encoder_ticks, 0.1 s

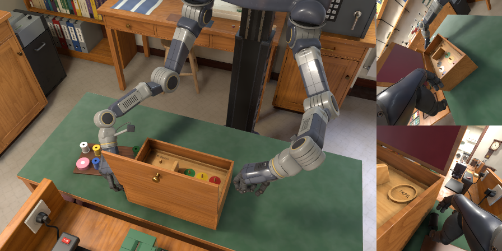R joints 12 56 14 32 30 -63 -39, 709 -243 43, 2 36 -93, 97 23 11, 54, tips 15 13 124, 24 81 126, 6 81 126, -10 41 66, -21 39 59. L joints 24 74 -41 41 76 -90 -85, 656 204 187, 20 1 -98, -5 100 0, 30, tips 15 -24 124, 24 -70 126, 6 -69 125, -10 -40 66, -22 -39 60. Torso joints 582. Base. Camera 1179 239 1040, -61 -28 -75, -40 92 -2
2181,2682,2211,2414,2393,1336,1608,54,15,13,124,24,81,126,6,81,126,-10,41,66,-21,39,59,2323,2886,1585,2509,2913,1026,1085,30,15,-24,124,24,-70,126,6,-69,125,-10,-40,66,-22,-39,60,582,0,0,2048

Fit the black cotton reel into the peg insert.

2180,2679,2212,2408,2397,1344,1600,54,15,12,124,24,81,126,6,82,126,-10,41,66,-21,39,59,2323,2886,1585,2510,2913,1026,1086,30,15,-24,124,24,-70,126,6,-69,125,-10,-40,66,-21,-39,60,582,0,0,2048
